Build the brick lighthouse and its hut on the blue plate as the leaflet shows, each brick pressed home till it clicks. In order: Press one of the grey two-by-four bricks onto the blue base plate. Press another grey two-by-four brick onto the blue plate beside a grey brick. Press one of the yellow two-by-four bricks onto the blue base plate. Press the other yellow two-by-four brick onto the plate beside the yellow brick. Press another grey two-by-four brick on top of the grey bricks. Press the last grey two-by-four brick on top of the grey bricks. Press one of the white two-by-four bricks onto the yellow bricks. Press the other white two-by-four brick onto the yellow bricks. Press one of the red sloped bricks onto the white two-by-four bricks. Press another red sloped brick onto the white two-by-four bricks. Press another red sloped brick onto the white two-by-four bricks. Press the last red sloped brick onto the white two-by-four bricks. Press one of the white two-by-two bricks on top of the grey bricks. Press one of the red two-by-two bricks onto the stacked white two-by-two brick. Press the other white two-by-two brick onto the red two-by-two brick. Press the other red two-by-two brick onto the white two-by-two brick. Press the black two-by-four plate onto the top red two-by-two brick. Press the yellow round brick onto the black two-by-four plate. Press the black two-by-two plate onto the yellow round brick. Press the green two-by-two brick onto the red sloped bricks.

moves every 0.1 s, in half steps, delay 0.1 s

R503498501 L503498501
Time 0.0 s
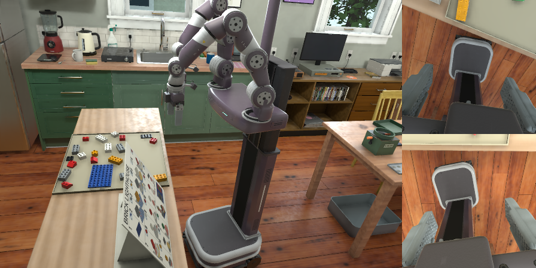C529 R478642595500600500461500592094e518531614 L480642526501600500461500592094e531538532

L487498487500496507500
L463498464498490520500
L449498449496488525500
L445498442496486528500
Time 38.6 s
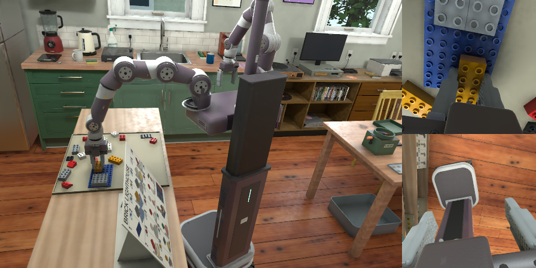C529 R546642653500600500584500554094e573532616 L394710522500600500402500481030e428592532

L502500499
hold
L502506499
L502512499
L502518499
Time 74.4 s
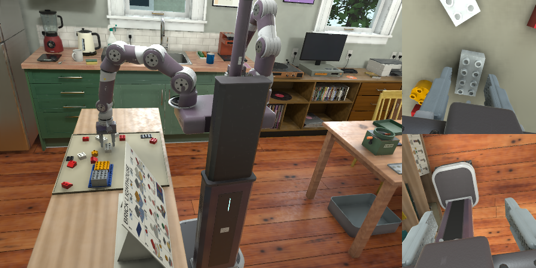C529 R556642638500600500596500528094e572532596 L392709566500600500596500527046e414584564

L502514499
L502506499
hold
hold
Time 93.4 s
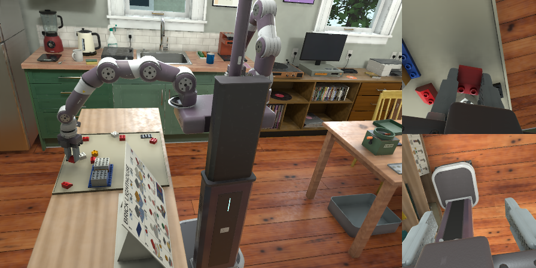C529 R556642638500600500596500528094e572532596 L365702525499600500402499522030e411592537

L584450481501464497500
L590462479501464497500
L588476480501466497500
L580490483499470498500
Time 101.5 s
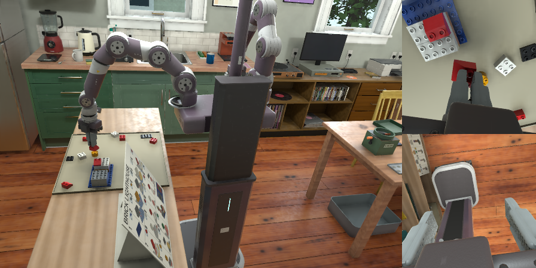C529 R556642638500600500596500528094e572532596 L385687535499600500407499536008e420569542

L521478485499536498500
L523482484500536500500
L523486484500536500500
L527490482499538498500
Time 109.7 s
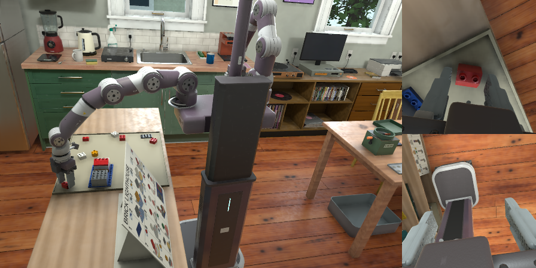C529 R556642638500600500596500528094e572532596 L369712491500600500410500543046e417610517

L501498502
L501498502500500500460
L501500502500500500460
L501498502500500500468
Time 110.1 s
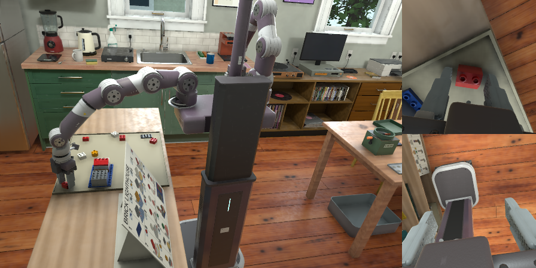C529 R556642638500600500596500528094e572532596 L370712491500600500410500543032e417611517

L503498501
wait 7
L503498501
hold
hold
L504482502
L506462506500496500500
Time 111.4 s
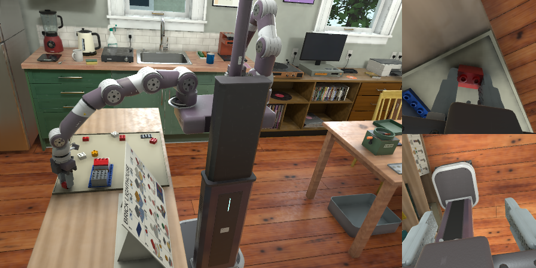C529 R556642638500600500596500528094e572532596 L370712490500600500410500543030e417611517

L511440514500486500500
L519426528500476500500
L530424547500468500500
L539432563502466499500
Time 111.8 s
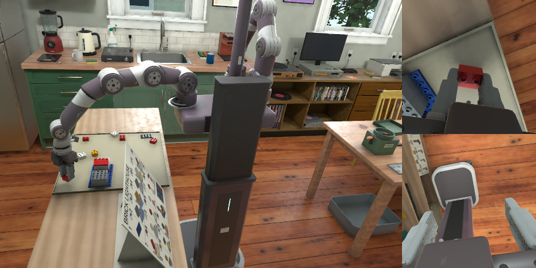C529 R556642638500600500596500528094e572532596 L371701493499600500406500535030e417597518

L547448572502464499500
L550462577502464499500
L553474582502464499500
L553484582502466499500
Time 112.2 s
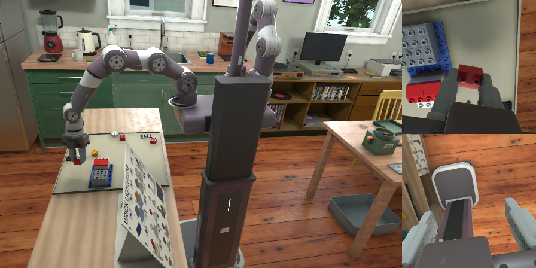C529 R556642638500600500596500528094e572532596 L380690507499600499400499509030e421578526

L552500581502466499500
L545512573502470499500
L532520551502480499500
L519524528502490499500
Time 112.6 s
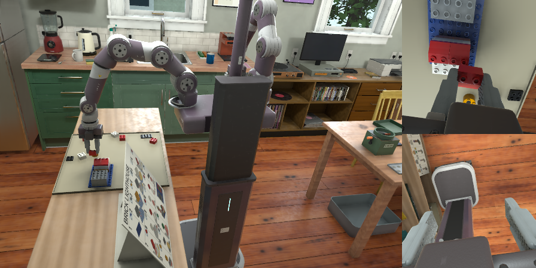C529 R556642638500600500596500528094e572532596 L391690524499600499401499485030e423570535

L509516511
hold
L503498501
hold
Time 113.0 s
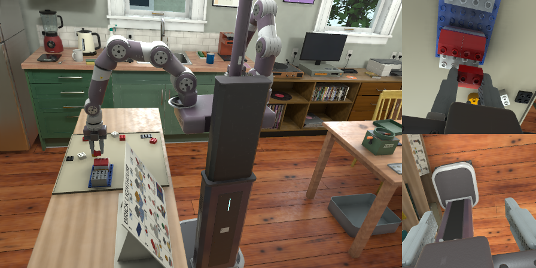C529 R556642638500600500596500528094e572532596 L393693527500600500402500481030e422572536

hold
L502506499
L503514498
L503520498
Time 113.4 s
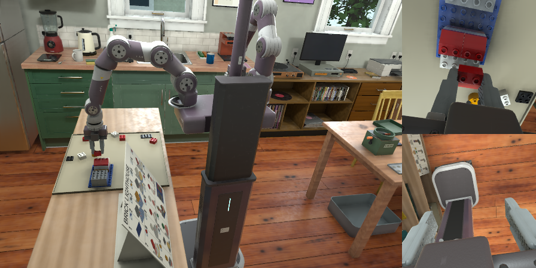C529 R556642638500600500596500528094e572532596 L393694528500600500402500481030e421573536

L503520498
L501516497
L502514499
L502510499
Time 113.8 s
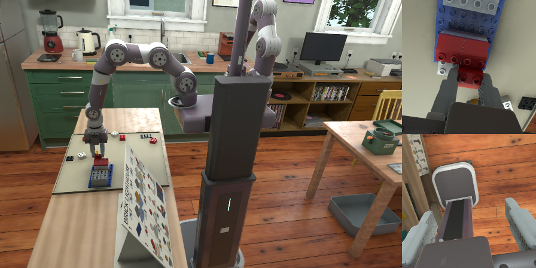C529 R556642638500600500596500528094e572532596 L393698527500600500402500481030e420576535

L503506501
L502502499
L502500499
hold
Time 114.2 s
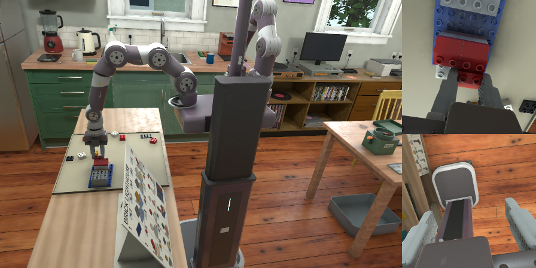C529 R556642638500600500596500528094e572532596 L393700527500600500402500481030e419578535

L504500500
L504506500
L503510501
L503516501
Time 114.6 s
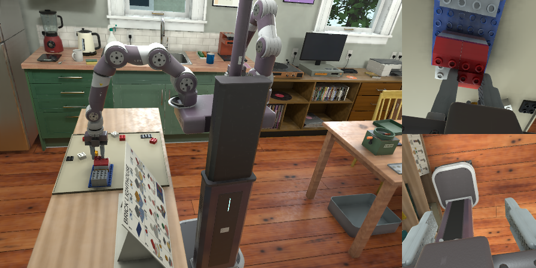C529 R556642638500600500596500528094e572532596 L393700527500600500402500481030e419578535

L503520501
L503520501
L503522501
hold
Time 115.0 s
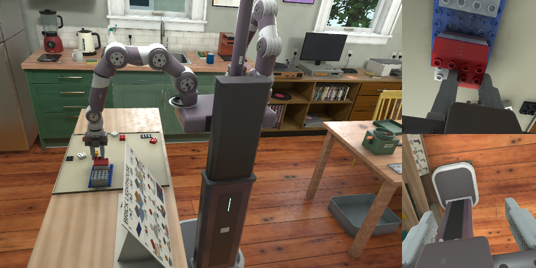C529 R557642638500600500596500528094e572532596 L393701527500600500402500481030e419579535

hold
L503510501
L503500501500500500514
L503498501
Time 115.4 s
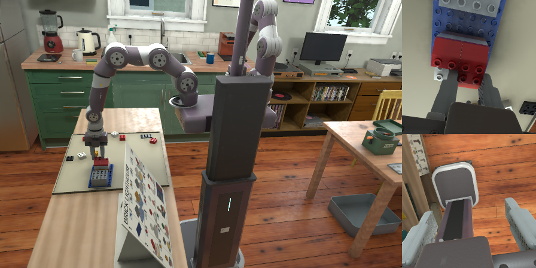C529 R557642638500600500596500528094e572532596 L393701527500600500402499481030e419579535

hold
hold
L504492502
L500480504500502500500
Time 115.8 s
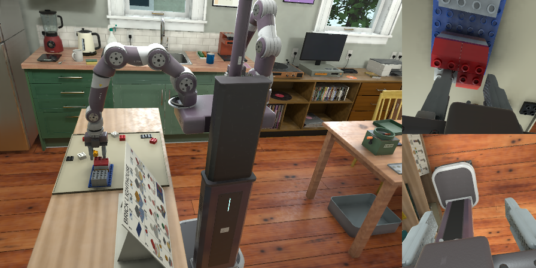C529 R556641638500600500596500528094e572532596 L393701527500600500402500481044e419579535

L495466512500508500500
L488464523500518500500
L481466534500526500500
L475474545500534500500
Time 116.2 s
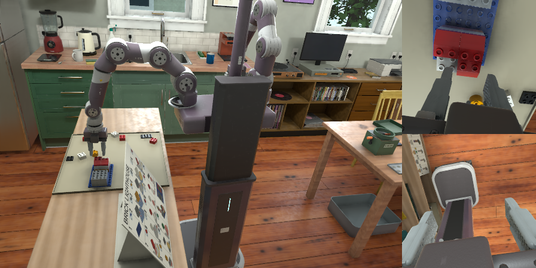C529 R556641638500600500596500528094e572532596 L392695529500600500401500487044e420574537

L473482548500536500500
L473490548500538500500
L473494548500538500475
L471496550500538500500
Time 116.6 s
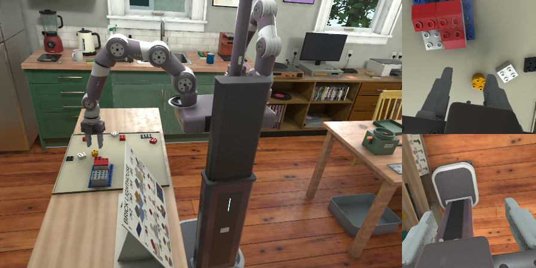C529 R556642638500600500596500528094e572532596 L386692539500600500401500513044e419573545

L471496550500536500500
L474498550502536499500
L471500550500538500500
L473504548501538502500
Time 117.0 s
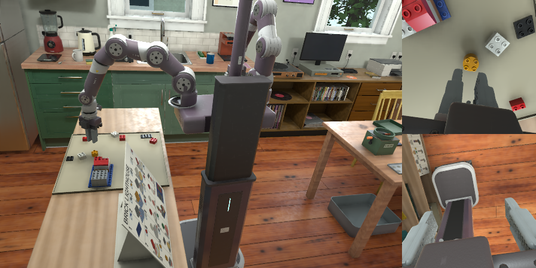C529 R556642638500600500596500528094e572532596 L379691549500600500408500540019e417575552

L473504548501538502500
L471504550500536500500
L471506550500536500500
L473508548501538502500
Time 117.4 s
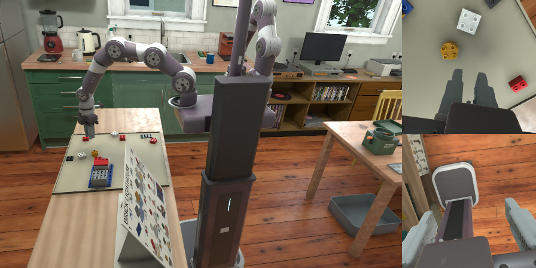C529 R556642638500600500596500528094e572532596 L373692560500600499423501564019e415579559

L473510548501538502500
L475512547500538500500
L474512546501538502500
L474514546501536502500
